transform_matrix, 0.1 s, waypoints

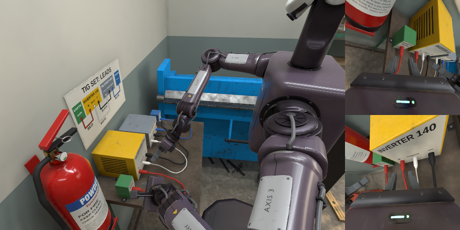R 504 117 108, 46 51 -73, 23 -86 -45, 31. L 460 285 109, 68 -28 -68, 21 -81 54, 31. Base. Camera 182 604 756, 34 -75 -57, -91 -41 -1
right matrix: 0.858 0.227 0.460 0.504 -0.044 -0.861 0.506 0.117 0.511 -0.455 -0.730 0.108; gripper: 0.031
left matrix: 0.701 0.205 0.683 0.460 0.510 -0.814 -0.279 0.285 0.499 0.544 -0.675 0.109; gripper: 0.031
base: 0.000 0.000 0.000

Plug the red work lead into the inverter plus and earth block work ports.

right matrix: 0.856 0.218 0.469 0.482 -0.056 -0.863 0.503 0.098 0.514 -0.456 -0.726 0.134
left matrix: 0.704 0.208 0.679 0.432 0.509 -0.814 -0.279 0.291 0.495 0.542 -0.679 0.134
base: 0.001 0.000 0.000
